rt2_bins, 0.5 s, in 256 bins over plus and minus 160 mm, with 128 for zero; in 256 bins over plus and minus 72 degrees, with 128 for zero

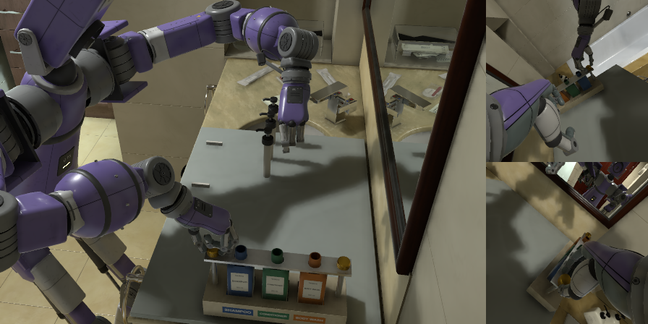R 468 -62 175, 0 0 -100, 89 45 0, 22, tips 15 28 124, 24 65 125, 6 65 125, -10 40 66. L 519 204 277, 0 1 -100, -35 94 1, 32, tips 16 -15 109, 16 -79 109, 6 -44 74, -10 -40 66. Base. Camera 826 -669 921, -34 72 -60, 90 43 0

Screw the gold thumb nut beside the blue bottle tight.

0 128 128 128 128 128 107 242 129 138 125 127 123 127 128 123 126 128 128 127 128 128 128 128 128 128 170 128 128 128 128 128 128 128 128 128 128 128 128 128 128 128
